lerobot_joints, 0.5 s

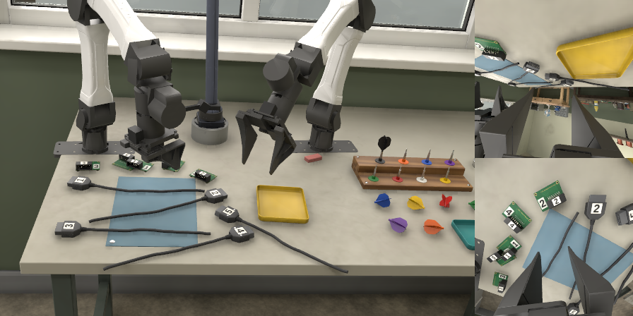R joints 29 0 117 64 85 84, 257 -124 874, -5 7 -100, 82 57 0, 50. L joints 45 -19 140 11 92 1, 296 71 883, 55 -50 -67, 68 73 2, 69. Camera 1352 -203 1500, -86 18 -49, 16 98 8
{"right_j1.pos": 29.0, "right_j2.pos": -0.4, "right_j3.pos": 116.8, "right_j4.pos": 64.3, "right_j5.pos": 85.1, "right_j6.pos": 84.4, "right_grip.pos": 66, "left_j1.pos": 45.1, "left_j2.pos": -18.5, "left_j3.pos": 139.8, "left_j4.pos": 10.8, "left_j5.pos": 92.2, "left_j6.pos": 0.7, "left_grip.pos": 92}

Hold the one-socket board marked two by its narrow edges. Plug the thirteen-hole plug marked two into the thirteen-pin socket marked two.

{"right_j1.pos": 26.9, "right_j2.pos": 12.0, "right_j3.pos": 112.8, "right_j4.pos": 54.3, "right_j5.pos": 67.6, "right_j6.pos": 92.3, "right_grip.pos": 66, "left_j1.pos": 70.8, "left_j2.pos": -9.2, "left_j3.pos": 138.8, "left_j4.pos": 6.6, "left_j5.pos": 111.0, "left_j6.pos": 18.7, "left_grip.pos": 92}
